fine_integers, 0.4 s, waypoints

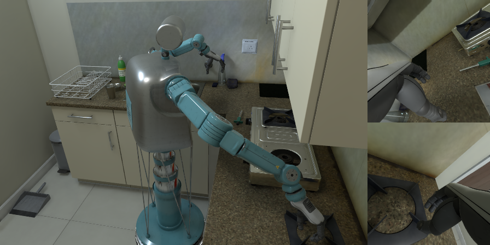R 317 -780 926, 0 0 -100, 34 -94 0, 33, tips 15 23 124, 21 71 125, 4 71 125. L 441 318 1121, 0 0 -100, -99 14 0, 80, tips 15 1 125, 21 -94 125, 4 -94 125. Base. Camera -265 -1302 1762, 25 83 -50, 95 -31 -4
31743,-78017,92613,-30905,-5470,3,3340,1523,2281,12443,2089,7126,12543,399,7114,12517,44149,31848,112147,-20535,23726,39,8009,1510,95,12485,2122,-9414,12528,420,-9414,12536,0,0,0

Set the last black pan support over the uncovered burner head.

31908,-77952,89417,-30907,-5476,10,2172,1528,2901,12444,2088,6468,12546,401,6448,12520,44162,31837,112144,-20534,23728,42,8005,1511,49,12487,2122,-9333,12547,414,-9402,12536,-12,-12,0
